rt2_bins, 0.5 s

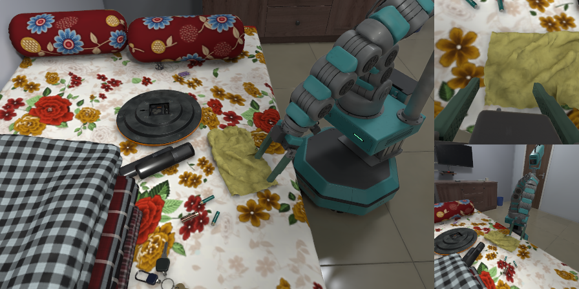R 610 151 56, 44 -10 -89, -21 -98 0, 80. Camera 1035 641 771, -35 -62 -70, -87 49 -1

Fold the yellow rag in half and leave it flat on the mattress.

0 119 141 118 133 150 128 176
